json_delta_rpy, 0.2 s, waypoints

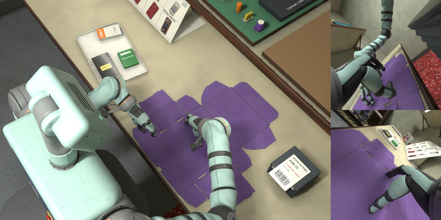R 462 39 12, 1 4 -100, 16 99 4, 81, tips 12 -11 103, 18 89 104, 4 90 105. L 315 101 64, 11 -47 -88, -20 85 -48, 22, tips 13 -16 90, 13 -63 92, 5 -37 63. Base. Camera -35 -471 1312, 31 42 -85, 81 -59 0

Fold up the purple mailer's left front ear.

{"right": {"position": {"x": -0.6, "y": 0.1, "z": -9.0}, "rotation": {"roll": -0.1, "pitch": 0.4, "yaw": -0.3}, "grip": 0.91, "thumb": {"thumb_x": 5.5, "thumb_y": 7.3, "thumb_z": 2.7}, "middle": {"middle_x": -0.9, "middle_y": 0.0, "middle_z": 0.9}}, "left": {"position": {"x": -2.2, "y": 2.7, "z": -3.3}, "rotation": {"roll": 0.9, "pitch": 0.3, "yaw": 0.3}, "thumb": {"thumb_x": 0.0, "thumb_y": 0.2, "thumb_z": 0.1}, "index": {"index_x": -0.1, "index_y": 0.1, "index_z": 0.0}, "middle": {"middle_x": 0.0, "middle_y": -0.1, "middle_z": 0.0}}, "base": {"forward": 0.1, "left": -0.1, "turn_left": 0.0}}
